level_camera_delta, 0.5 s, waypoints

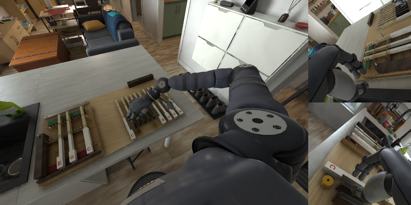R -95 513 293, -30 94 -16, -82 -34 -46, 14, tips 15 32 124, 24 61 125, 7 62 126, -10 40 66, -21 39 60. L -627 368 73, 17 96 24, -55 30 -78, 14, tips 15 -32 124, 23 -61 125, 6 -61 125, -10 -40 66, -21 -39 59. Base. Camera 1500, 0 79 62, 100 0 0

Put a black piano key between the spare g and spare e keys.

R566506511497500505499t500501500i500501500m500499500r500500500l500500500 L500500500500500500499t500499500i500500500m500500500r500500500l501500500
